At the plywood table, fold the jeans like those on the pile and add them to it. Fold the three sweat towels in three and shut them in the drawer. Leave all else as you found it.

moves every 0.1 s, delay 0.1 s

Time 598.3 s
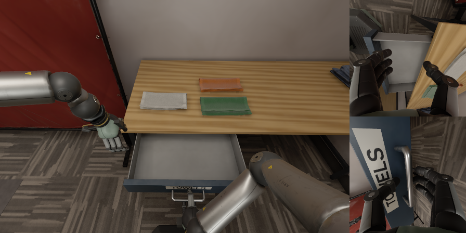C548 R519692294500554584500584446035t500473645i523525646m500526647r477525646e573615295 L449640339520597515499485599069t500544645i523457647m500457647r477457647e379540289 E500549

hold
hold
R500497499t500496500
R500495497500500500500t500497500
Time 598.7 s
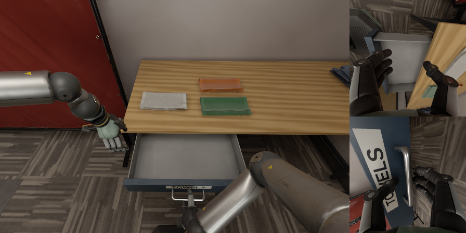C548 R519692294500554584500584446037t500471645i523525646m500525647r477525646e573615295 L449640339520597515499485599069t500544645i523457647m500457647r477457647e379540289 E500549

R500496496t500498500
R500497495t500502500
R501496493t500504499
R501495492t500505499
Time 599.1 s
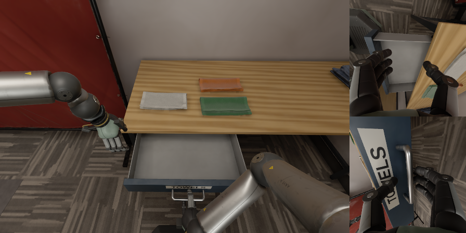C548 R519691293501554584500584446039t500468646i523525646m500525647r477525646e574616295 L449640339520597515499485599069t500544645i523457647m500457647r477457647e379540289 E500549

R501494490
R501492489
R500492488e495496505
R499493488t500501500e479485518
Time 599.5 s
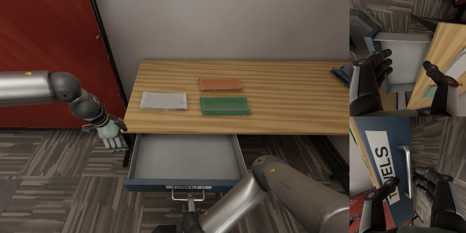C548 R519688289501554584500584446035t500472645i523525646m500525647r477525646e575617293 L449640339520597515499485599069t500544645i523457647m500457647r477457647e379540289 E500549

R500494491e470479523
R502496496e480485515
hold
hold
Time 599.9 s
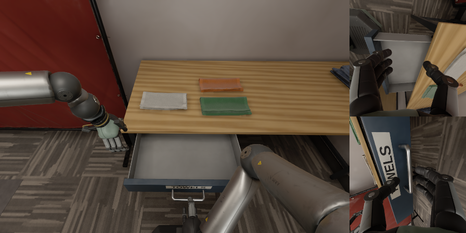C548 R519686286500554584500584446035t500473645i523525646m500525647r477525646e566611300 L449640339520597515498485599069t500544645i523457647m500457647r477457647e380540289 E500549

hold
hold
R500500499
R500501498
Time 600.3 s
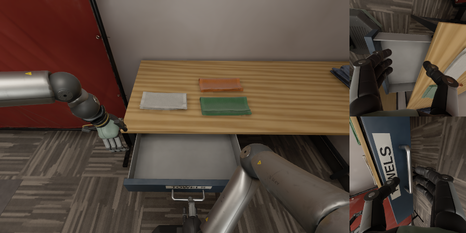C548 R519686286501554584500584446034t500473645i523525646m500525647r477525646e565611300 L449640339520597515499485599069t500544645i523457647m500457647r477457647e379540289 E500549

hold
hold
R504490501499499501500t500499500i500501500m500501500r500501500e503490509 L501499500501503500500
R508480503497499502500t500495500i500505500m500504500r500505500e510482514 L501499502501505500500
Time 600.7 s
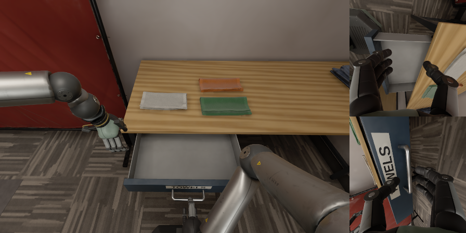C548 R519686285500554584500584446034t500473645i523525646m500525647r477525646e565612300 L449640339520597515499485599069t500544645i523457647m500457647r477457647e379540289 E500549

R513471505496498504500t500492500i500508500m500508500r500508500e526479514 L501499504501507501500
R516463507496498505500t500489500i500511500m500510500r500511500e541478510 L501499505502509501500
R518459509496498505500t500488500i500512500m500512500r500511500e550477505 L501499505502509500500
R516461511496497505500t500488500i500511500m500511500r500511500e553476500 L501498505502509500500
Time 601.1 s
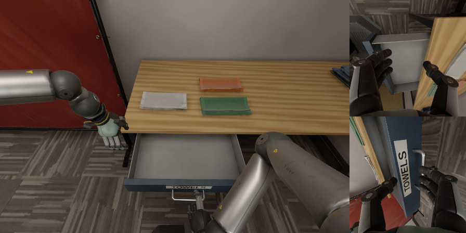C548 R525672288494559580497580441050t500465645i523534646m500534647r477534646e576603305 L449640341521597514511483598069t500544645i523457647m500457647r477457647e380539289 E500549

R512468521496498504500e555475495 L501499505502510501500
R509476532496499502500e552475491 L501499506502510501500
R507483539496500501500e543470493 L500499506502510500500
R505487540496500500500e533469495 L500499506502509500500
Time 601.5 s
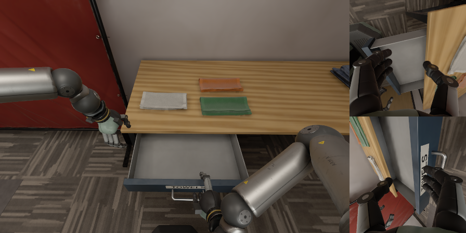C548 R529660300490564576495576435069t500456645i523542646m500542647r477542646e599592303 L449640344523596514526481595069t500544645i523457647m500457647r477457647e381539290 E500549

R504488541496500500500e531472492 L500499506502509501500
R503489539497499500500e528481487 L500500505501509501500
R503491531498499501500e524493484 L501499504501507500500
R502493522498500501500e521503480 L501499502501506500500
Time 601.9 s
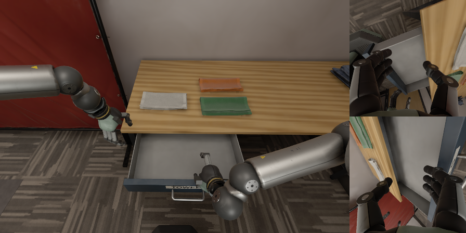C548 R531655318490569572495572431069t500455645i523543646m500543647r477543646e614582298 L449640346524596512538479590069t500544645i523457647m500457647r477457647e382538291 E500549

R500493518498500500500e521514474 L500499501501505500500
R499493518e517525467 L500499502501504500500
R498493517499499501500e511536464 L500499502501503500500
R499493516e503541461 L500499502501504500500
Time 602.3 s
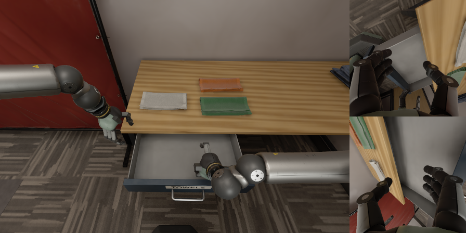C548 R532653326490571570495570428069t500455645i523543646m500543647r477543646e623589286 L449640348525596512545478587069t500544645i523457647m500457647r477457647e382538292 E500549

R501493516500499500500e494540466 L501499501501504500500
R500492516500500500500e485538475 L501500501501503500500
R501492516499500500500e480534485 L500499502501503500500
R502493518e476527492 L500499502501504501500
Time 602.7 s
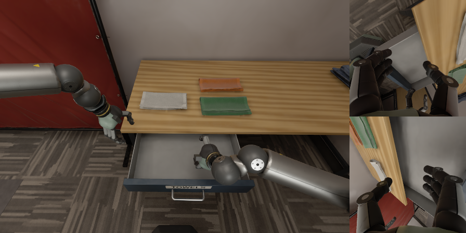C548 R532651333489573568496568427069t500455645i523543646m500543647r477543646e621608270 L449640349525596512549476584069t500544645i523457647m500457647r477457647e382538292 E500549

R503492528498501500500e469525505 L500500503501506501500
R503491536497500500500e470509522 L501500505501508500500
R501491535496496498500e487491532 L501500506502510500500
R498494528497492497500e500479529 L501500506502510501500
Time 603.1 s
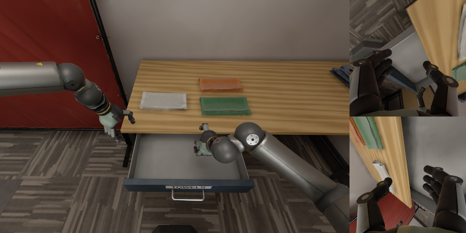C548 R533648346488575565497565424069t500455645i523543646m500543647r477543646e610616273 L449640351526596511558475578069t500544645i523457647m500457647r477457647e384538294 E500549

R497495519497488497500e509476520 L501499505502510501500
R498496513498484496500e509481512 L501499506502510500500e504504505
R496497511498483496500e506488508 L502499508502509500500e503509506
R495498511498483496500 L502500510502509500500e507508508
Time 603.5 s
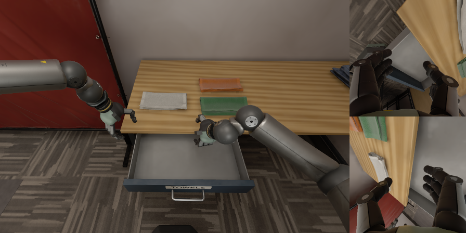C548 R531647354480579558516561423069t500455645i523543646m500543647r477543646e612607282 L449641354527596510569474567069t500544645i523457647m500457647r477457647e385538295 E500549

R495498512498483496500 L503501512502510500500
R494498511498483496500 L503501512502510500500
R494498511498483496500 L503500511502509499500
R494498511498482496500 L504501510502509499500
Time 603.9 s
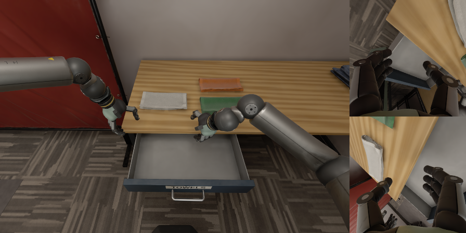C548 R528646360471582549540557428069t500455645i523543646m500543647r477543646e612604286 L450641359528596508579472555069t500544645i523457647m500457647r477457647e389540298 E500549

R494498511498483496500e494486516 L503502510502510500500
R494498511498483496500e495481519 L504501511502510500500
R495498512498483496500e492482519 L504501511502509500500
R495498511497483496500e489482520 L504501511502509500500
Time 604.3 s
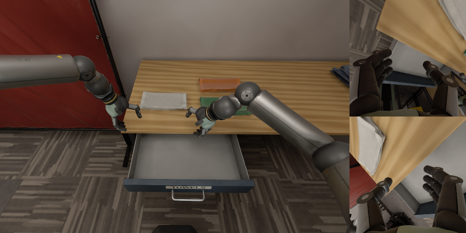C548 R525646365465586538561552440069t500455645i523543646m500543647r477543646e609597293 L452642364530595506586470542069t500544645i523457647m500457647r477457647e393540302 E500549

R494498511497483496500e488478521 L503500511502510500500
R494499511498483496500e487476521 L503501511502510500500e513505510
R494498512498483496500e484475522 L504501511502510500500e512510509
R494498512498484496500e481475522 L503502510502509500500
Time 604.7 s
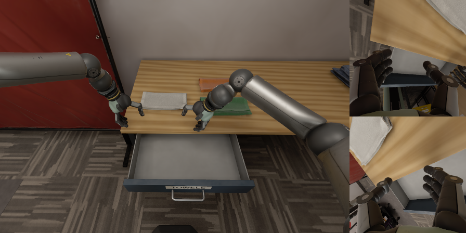C548 R522646370462589525578545457069t500455645i523543646m500543647r477543646e605589301 L453643370531595504591469528069t500544645i523457647m500457647r477457647e398541305 E500549

R494498512498484496500e478475521 L503501511502509499500
R494498511498483496500e473478520 L503501511502509500500
R494498511498483495500e469478519 L504501511502510500500
R493498511498483496500e466474519 L505501511502510500500
